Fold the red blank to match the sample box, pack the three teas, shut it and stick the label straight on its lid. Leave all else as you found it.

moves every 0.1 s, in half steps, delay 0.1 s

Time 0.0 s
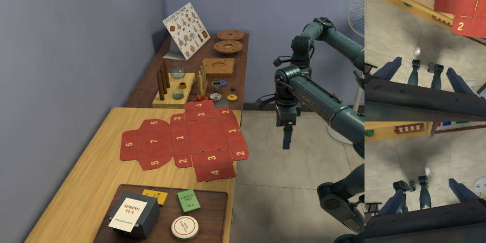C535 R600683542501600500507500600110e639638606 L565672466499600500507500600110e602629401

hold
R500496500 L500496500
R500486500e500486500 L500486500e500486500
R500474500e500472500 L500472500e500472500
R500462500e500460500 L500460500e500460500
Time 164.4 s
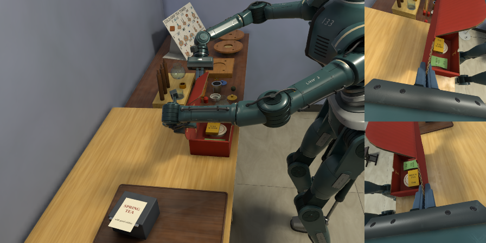C535 R503677566489571430401500516002e577623634 L486676500514571569598501479002e551628443

R503500499499512502500e509490514 L505500498499480497504
R504500497499524502500 L510500498499458497500
R506500497499530502500 L517500498499446497500
R506500497499532502500 L518500500497444496500
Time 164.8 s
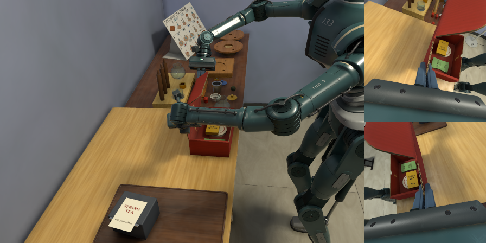C535 R504677565479571433405500530002e580620638 L488676499497570571600501504002e558629430

R507500495500540500500 L516502504497444496500
R508500493500550500500e510446516 L516502504497444496500
R509500491499546502500e499428506 L515502506499452497500
R508500493499538502500e491434495 L511502506497462496500e507488486
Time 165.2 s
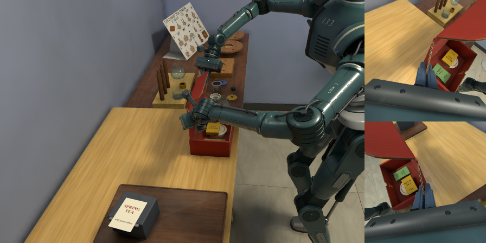C535 R506677565461571442417500556002e583614641 L491676500472570566592501539002e565628420

R506500492498532499500e493460492 L508502506498468495500e503478490
R510502489498530499500e498494499 L508504506498466495500e498478495
R510502489498536499500e504532505 L510502507497462496500e501496498
R506502488498542499500 L511502510497458496500e500516504
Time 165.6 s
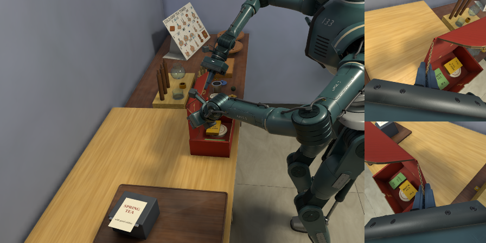C535 R508677563445571456437500578002e582608641 L493676501454570555577501564002e568624415

R504504488500548500500 L510504512498452495500
R502504488500552500500 L507504513498448495500
R500504487498556499500 L506504514498446495500
R498504486498556499500e460534450 L504504513500444496500
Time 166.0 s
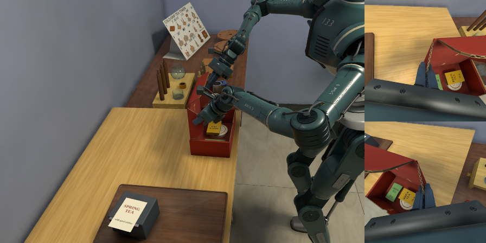C535 R509677561433571479470500595002e579618637 L495676503437570534548501588002e567630419

R498504486500556500500e454524440 L503504515500444496500
R497506485498558499500 L502504514500444496500
R497506485498556499500 L509508509503460508500
R496506487500556500500 L521514499508482524500
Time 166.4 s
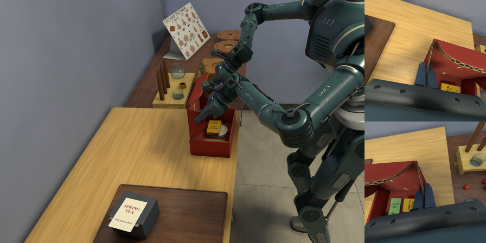C535 R509677558428569508512500599002e570624624 L496676506427568508512500599002e561636430

R505510487501540507500 L526518493510496537500
R521512490503520520500e490522468 L527524491510500541500
R530518495503506529504e500524487 L526528493508500540500
R529520497507500531500e502528488 L525530495508500540500e536540492
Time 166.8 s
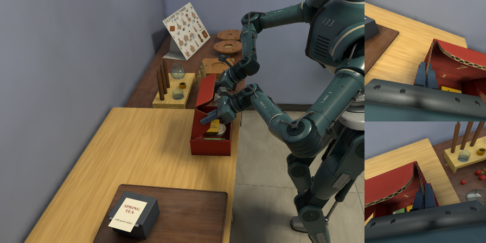C535 R512679555420555523529502596002e567630615 L502678505411544512512497599002e569644425

R525522495508500531500e503534481 L522532493509498539500
R525524495508502533500e503536477 L518534491509498539500
R522526496508502533500e505538473 L515536492506502537500
R520528497508500533500e506538471 L513536489503506538500
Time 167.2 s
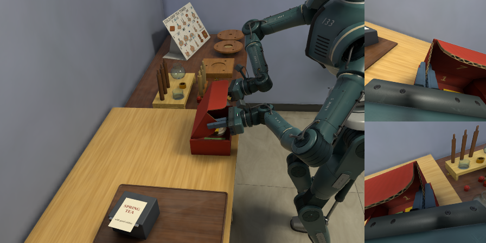C535 R518683554408528526528505596002e568638610 L507683504402515515514495599002e576652425

R520530497509496534500e509540473 L511538488499508538500
R519530498513492531500e519548485 L507538486494510537500
R515530501517488532500e530554498 L504530488493508526500
R512530504522486532500e537554503 L499520493
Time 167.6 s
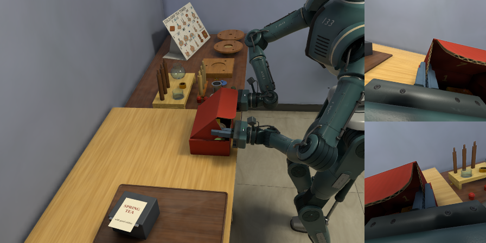C535 R522689554402501522522502598002e571648606 L509689503404488523523502597002e579657427

R509518505518490527500e528538503 L500512496498500499500
hold
R504508502503498506500
hold
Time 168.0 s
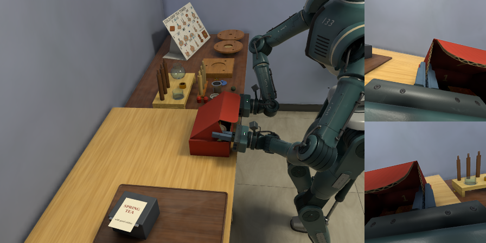C535 R522691554402490517518498598002e575652606 L510690503404485523523503597002e579658428

R503508504503498504500 L495502497498500495516
L496500498500500496500
L500498500500500500524
L530502495
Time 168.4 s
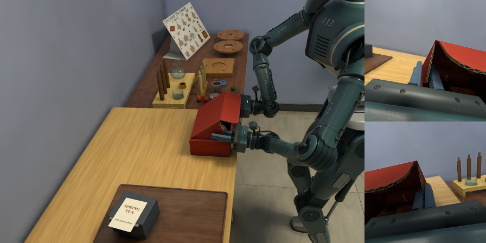C535 R523691554402487517517498599002e575653606 L510690502404486523523503597026e579658427

L571510485499500497500
L591512473
L586512464499500497500e535492464
L549504444497500496500
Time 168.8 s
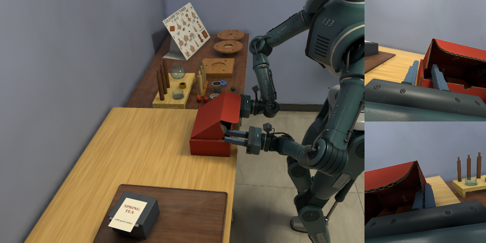C535 R523691554402487517517498599002e575653606 L526692497404488523523503597032e586658421

L506494422495502497500
L472468436484510492500
L461436471470520484500
L458416499461526480500
